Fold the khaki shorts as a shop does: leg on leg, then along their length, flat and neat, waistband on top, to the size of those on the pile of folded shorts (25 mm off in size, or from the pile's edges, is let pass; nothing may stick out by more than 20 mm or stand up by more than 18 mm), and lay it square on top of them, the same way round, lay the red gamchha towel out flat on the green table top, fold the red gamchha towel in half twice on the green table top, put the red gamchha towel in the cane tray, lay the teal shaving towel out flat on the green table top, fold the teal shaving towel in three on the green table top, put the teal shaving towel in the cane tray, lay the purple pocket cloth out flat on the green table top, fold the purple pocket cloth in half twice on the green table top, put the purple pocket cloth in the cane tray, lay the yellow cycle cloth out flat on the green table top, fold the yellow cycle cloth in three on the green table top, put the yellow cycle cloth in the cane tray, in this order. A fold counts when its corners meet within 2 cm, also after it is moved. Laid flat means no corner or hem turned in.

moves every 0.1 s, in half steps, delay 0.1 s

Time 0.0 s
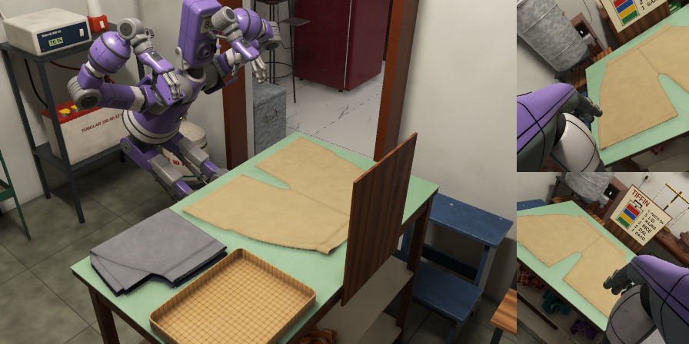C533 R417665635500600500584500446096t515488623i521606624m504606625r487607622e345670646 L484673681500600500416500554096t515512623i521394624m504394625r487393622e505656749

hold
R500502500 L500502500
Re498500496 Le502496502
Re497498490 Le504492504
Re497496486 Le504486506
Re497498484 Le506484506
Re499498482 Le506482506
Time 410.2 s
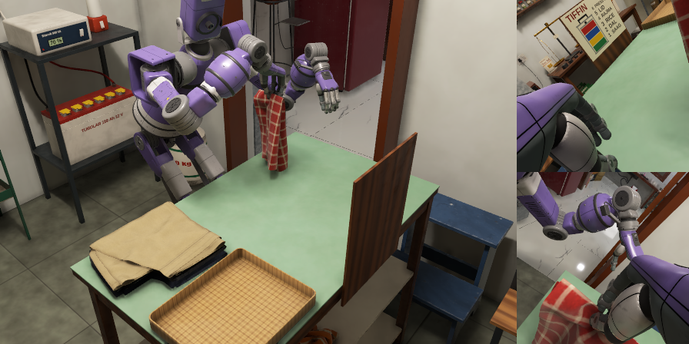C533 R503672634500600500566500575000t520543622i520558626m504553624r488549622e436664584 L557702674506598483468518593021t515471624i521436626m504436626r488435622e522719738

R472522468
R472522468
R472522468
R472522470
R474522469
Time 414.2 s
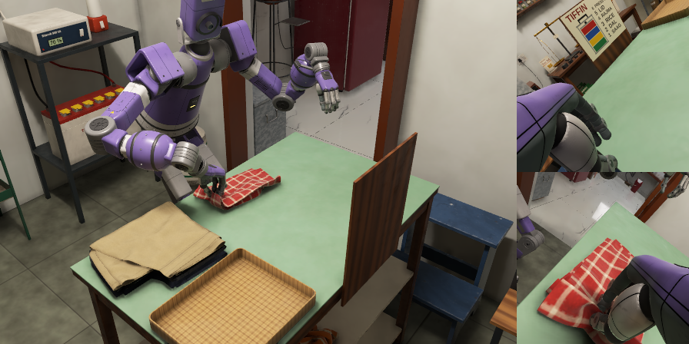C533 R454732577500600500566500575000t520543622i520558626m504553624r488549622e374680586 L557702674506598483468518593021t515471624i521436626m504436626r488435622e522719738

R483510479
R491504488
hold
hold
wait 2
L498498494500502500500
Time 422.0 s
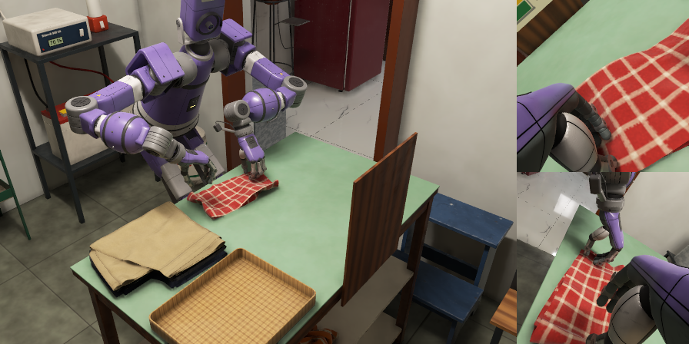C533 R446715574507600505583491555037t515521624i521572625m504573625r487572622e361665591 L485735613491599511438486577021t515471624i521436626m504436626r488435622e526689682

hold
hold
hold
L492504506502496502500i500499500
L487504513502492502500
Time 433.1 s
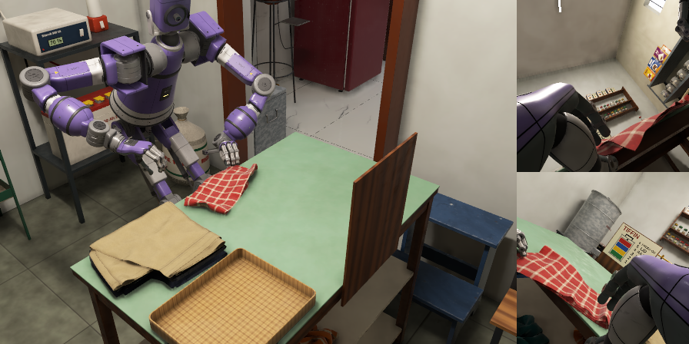C533 R408720601548587486583450476044t514517624i521576625m504576625r487577621e306661645 L466741637522538410491593537021t515471625i521433625m504436625r488438622e499704731

L498494502t500496500i500503501m500505500r500506500
Lt500495500i500504500m500505500r500506500
L498496502t500495500i500506500m500505500r500506500
L498496502t500495500i500506500m500505500r500506499
L498494502t500495500i500506500m500505500r500506499
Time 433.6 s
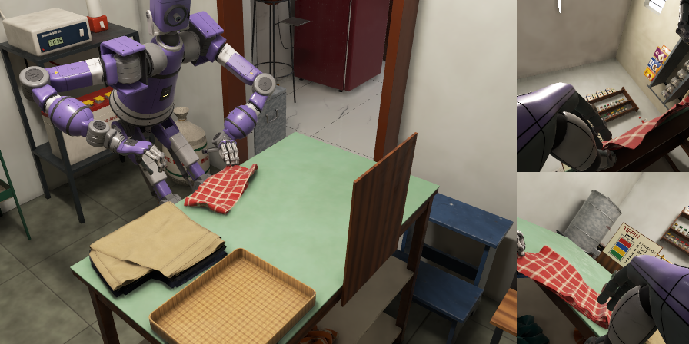C533 R408720601548587486583450476044t514517624i521576625m504576625r487577621e306661645 L466740638522538410491593537007t515464625i521439626m504444625r488448622e500704732

Lt500495500i500506500m500505500r500506500e502496496
L498496502t500495500i500506500m500505500
L498498502498500500500t500494500i500506500m500506500r500502500
Lt500493499i500507499m500506499
L500500500t500493499i500508498
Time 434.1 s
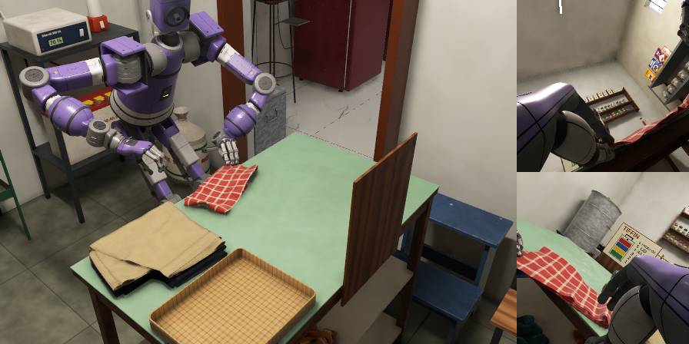C533 R408720601548587486583450476044t514517624i521576625m504576625r487577621e306661645 L466740638522537410491593536000t515460626i522446626m504449627r488453622e500703732

Lt500490496i499507497
Lt502476490i498514494m501508495
Lt504464482i497521490m501512493
Lt505462480i497523489m501513493
hold
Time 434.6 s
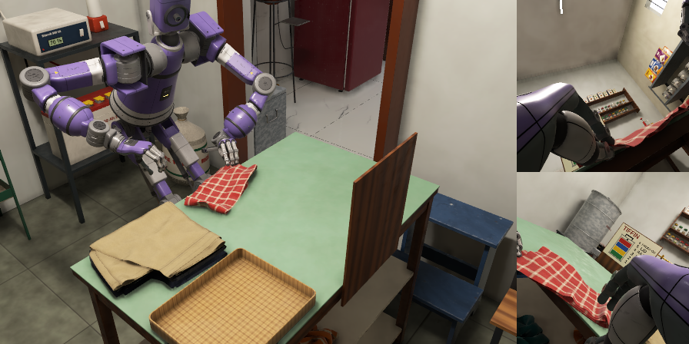C533 R408720601548587486583450476044t514517624i521576625m504576625r487577621e306661645 L466739638522537410491593536000t515458625i522447626m504451626r488453622e500703732

hold
L502490500506496502500
L502478502514494505500
L502464504520492507500
L502454506527490508500e524460505
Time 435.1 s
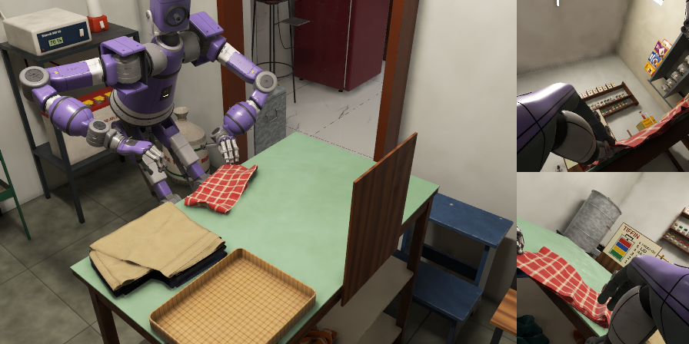C533 R408720601548587486583450476044t514517624i521576625m504576625r487577621e306661645 L466736639524545414487589543000t515458625i522448626m506451626r488453622e502701733

L502448504529488510500e524454499
L502448504531488510500e520454495
L502450504531488510500e516458493
L502452504529488510500e513458487
L502462504523490509500e509464485
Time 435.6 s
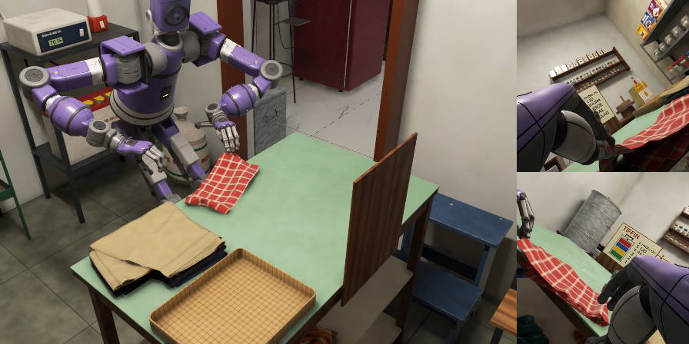C533 R408720601548587486583450476044t514517624i521576625m504576625r487577621e306661645 L467724641527568432474573563000t515458625i522448626m506451626r488453622e507689732

L502472502516494507500
L500484502510496503500
L500494500
hold
hold
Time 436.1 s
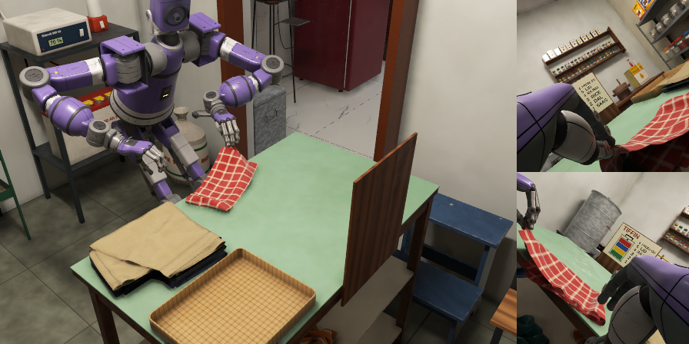C533 R408720601548587486583450476044t514517624i521576625m504576625r487577621e306661645 L467720641528574439470567568000t515457625i522448626m506451627r488453622e508685730

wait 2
L502486500504498502500
L504472498506494504500
L508452496510490507500e505466484
L510442495515488509500e505456480
L510434495517486509500e505452478
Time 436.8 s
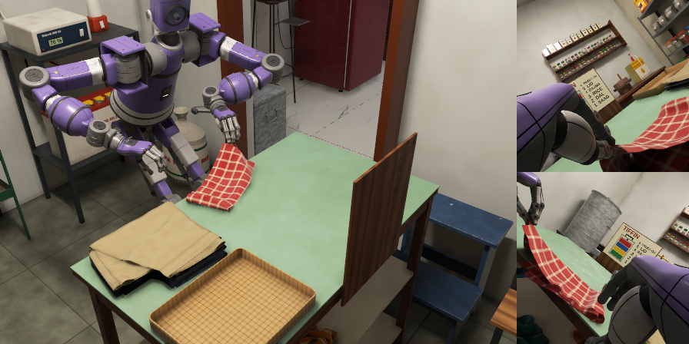C533 R408720601548587486583450476044t514517624i521576625m504576625r487577621e306661645 L468713641528578444464562570000t515457625i522447626m506451627r488453622e508679727

L508432496517486509500e501452476
L508432498517486509500e499450476
L508434500515486509500e497452478
L506436500515486509500e497454478
L506434500515486509500e495454478
